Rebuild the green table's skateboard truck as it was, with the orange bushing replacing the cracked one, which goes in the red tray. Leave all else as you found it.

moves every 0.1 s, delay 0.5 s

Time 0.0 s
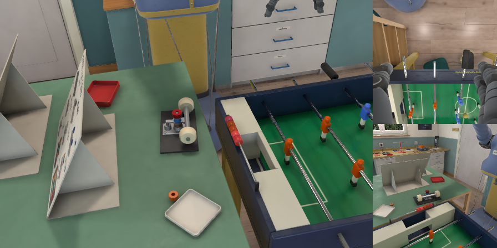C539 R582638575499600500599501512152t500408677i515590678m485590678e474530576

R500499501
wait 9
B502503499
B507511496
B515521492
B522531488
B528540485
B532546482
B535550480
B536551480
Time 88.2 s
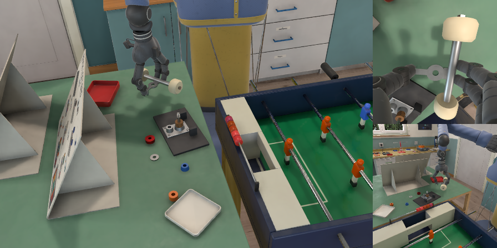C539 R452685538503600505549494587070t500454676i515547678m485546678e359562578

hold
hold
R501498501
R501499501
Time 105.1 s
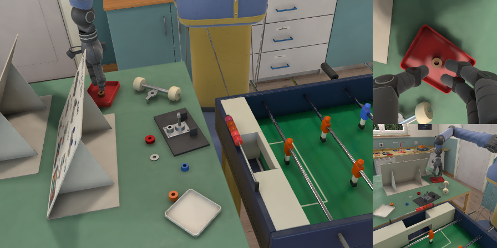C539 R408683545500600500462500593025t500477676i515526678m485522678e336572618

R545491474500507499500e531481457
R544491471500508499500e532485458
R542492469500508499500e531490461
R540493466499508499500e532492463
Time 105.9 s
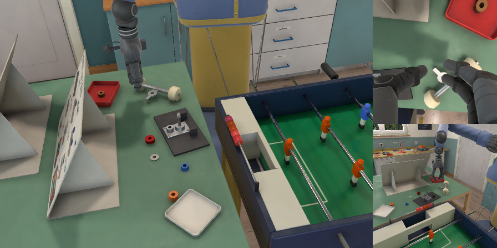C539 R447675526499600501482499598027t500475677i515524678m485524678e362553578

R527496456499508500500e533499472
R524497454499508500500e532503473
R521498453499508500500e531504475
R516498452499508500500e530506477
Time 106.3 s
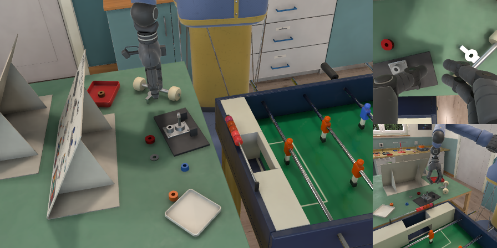C539 R463673510500600500494500600027t500475677i515524678m485524678e378551563

R513499451499508500500e529508478
R510500450499508500500e530510478
R507501450499508500500e531510479
R503502449499508500500e532511480
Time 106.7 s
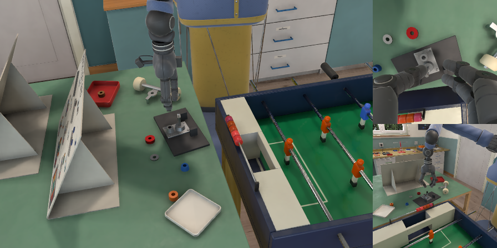C539 R475672488500600501508499600027t500475677i515524678m485524678e394550551

R500502449498508500500e532513480
R497504450498507500500e533515480
R495505449499507501500
R492508450499507501500
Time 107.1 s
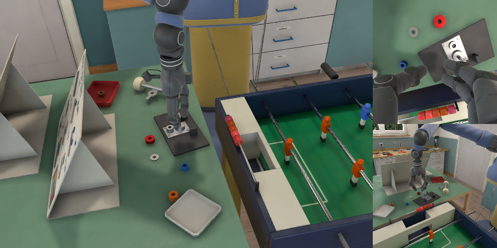C539 R479672469500600501519499598027t500475677i515524678m485524678e408553541

R490510452498507501500
R488512457498506500500
R488513464498505500500
R491514477499503501500
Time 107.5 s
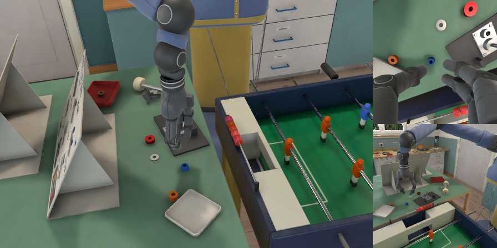C539 R479674443500600501531498595027t500475677i515524678m485524678e424559533

R495512489499502501500
R497506497
hold
hold
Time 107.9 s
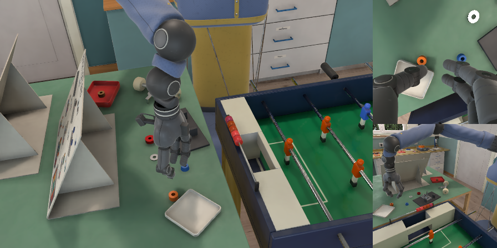C539 R476679426501600501539499592027t500475677i515524678m485524678e439569526

hold
R503507501
R503515501
R502520501
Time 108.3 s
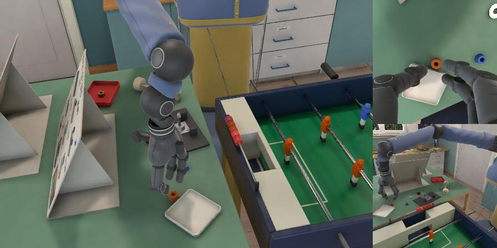C539 R473684421500600501541499591027t500475677i515524678m485524678e442572525

R501520501
R501517502
R501511501
R500503501
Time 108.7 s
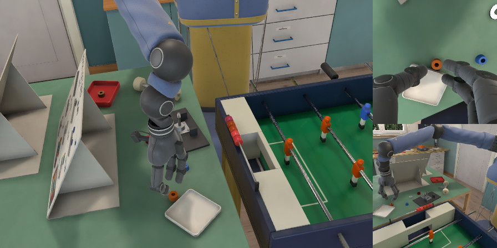C539 R474686421500600500541500591027t500475677i515524678m485524678e443575524

hold
hold
hold
Rt500505500i500495500m500495500
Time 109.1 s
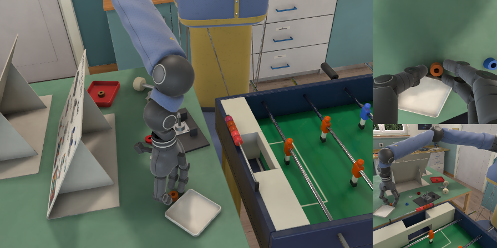C539 R474695420500600500541500591027t500475677i515524678m485524678e443579524

hold
Rt500505500i500495500
Rt500505500i500495500m500495500
Rt500502500i500495500m500500501
Rt500500499i500495500m500501500
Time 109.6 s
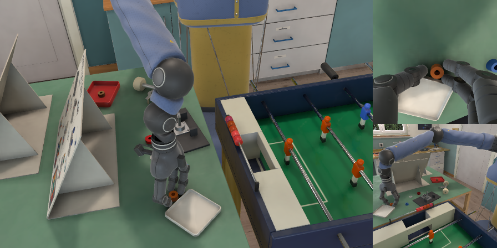C539 R474695420500600500541500591027t500475677i515524678m485524678e442579524

Rt500502499i500499499m500498499
Rt500508497i500496498m500493498
R501499501t500514495i500492497m500489497
Rt500516494i500489496m500488496
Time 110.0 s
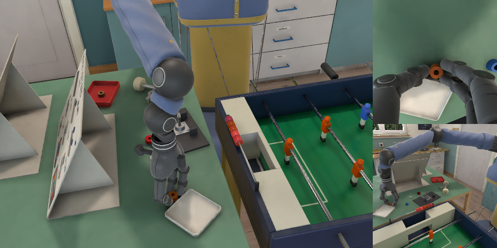C539 R474695420500600500541500591016t500480677i515518678m485520678e442579524

hold
hold
R501495501i500489496m500488496
R501490501
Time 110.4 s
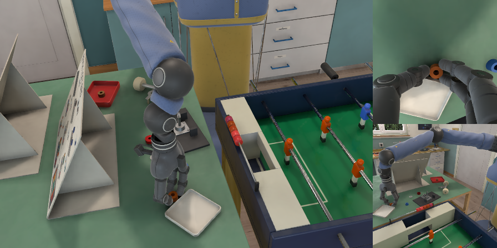C539 R474695420500600500541500591014t500481676i515516678m485519678e443580524

R501485502t500515494m500487495
R501482504500498500500i500488495
R501476512501494500500e497482504
R502473523501490500500t500516494e486476507
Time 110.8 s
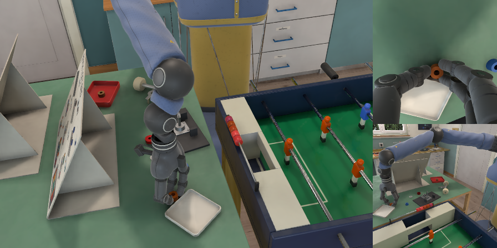C539 R474695420500600500541500591013t500482676i515516678m485519678e443579524

R504472533500486500500e473473512
R504476541501483500500e468475515
R504481544501482500500e470475516
R504485544501483500500
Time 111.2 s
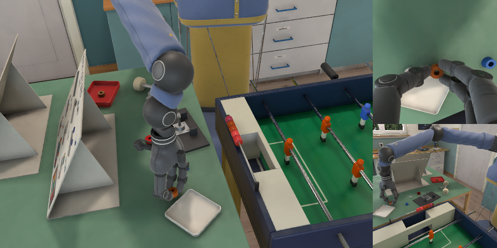C539 R474689421501600500539500592013t500482676i515516678m485519678e440573525

R504488544502483500500
R504489542502482500500
R504490542502482500500
R504491543501482500500
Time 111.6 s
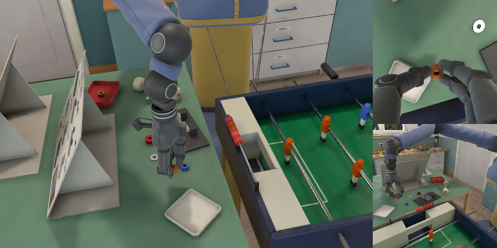C539 R475679436500600501518499598012t500482676i515516678m485519678e426559532

R505492544501482500500
R505494545502482500500e484488513
R504495546502483500500e485488513
R504497546502484500500e485491513
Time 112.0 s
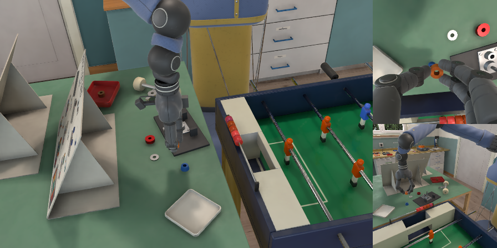C539 R476674454499600501492499600012t500482676i515516678m485519678e414551539

R504500541501487500500
R504504533501490500500
R502507519501494500500
R501508508501497500500
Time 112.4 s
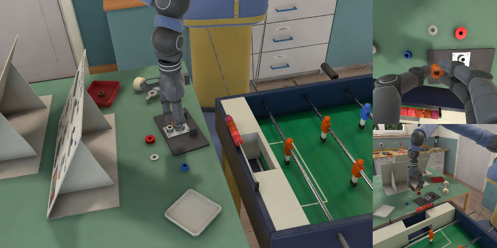C539 R477671473499600502466498594012t500482676i515516678m485519678e405544546

R501505502
R501501501
hold
hold
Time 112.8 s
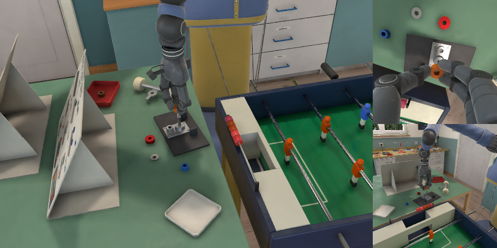C539 R478672489498600502449497586012t500482676i515516678m485519678e400543550

hold
R501501500
R501503499
R501503500
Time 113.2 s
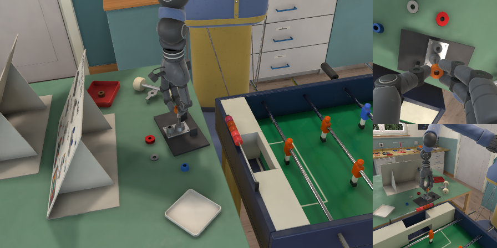C539 R478675490498600503448497585012t500482676i515516678m485519678e400544550

R501502501
R501501501
R501501501
R501503501
R501504501
